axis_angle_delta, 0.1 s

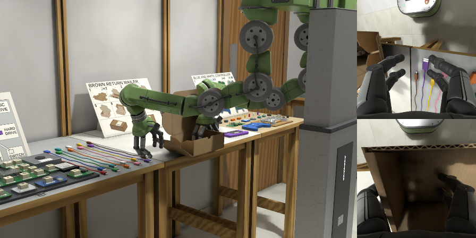R 484 -40 17, 0 0 -100, 0 100 0, 90, tips 18 -53 146, 18 53 147, -18 54 147, -18 -53 147. L 479 311 55, 0 -43 -90, 0 90 -43, 50, tips 19 33 146, 18 -33 146, -18 -33 146, -18 33 147. Base. Camera -755 1527 500, 66 -73 -18, -74 -67 0

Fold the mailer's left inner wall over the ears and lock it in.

right position: -0.1 -0.1 -0.7; rotation: -0.98 -0.02 -0.21 1.7; gripper: 9.2; thumb: 0.0 0.0 0.0; index: 0.0 0.2 0.1; middle: 0.0 -0.1 0.0; ring: 0.0 0.0 0.0
left position: 0.0 -1.0 0.1; gripper: 4.1; thumb: 0.0 -0.4 0.0; index: 0.0 0.5 0.0; middle: 0.0 0.5 0.0; ring: 0.0 -0.5 0.0
base: 0.0 0.0 0.0
